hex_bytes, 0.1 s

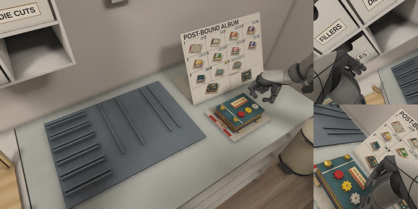R 395 590 568, -1 100 0, -81 -1 59, 7, tips 17 35 122, 18 69 124, 7 47 80, -11 44 71. L -336 307 266, 0 100 0, 65 0 -76, 104, tips 9 10 133, 25 -112 135, 7 -113 135, -11 -113 131. Base. Camera 1473, 0 74 67, 100 0 0

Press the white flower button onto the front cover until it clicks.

82E79E74C800800800D077F87D47FD7FB8297FA800800800800800800800800800800800800000800800800800800800800800800800800800800800800
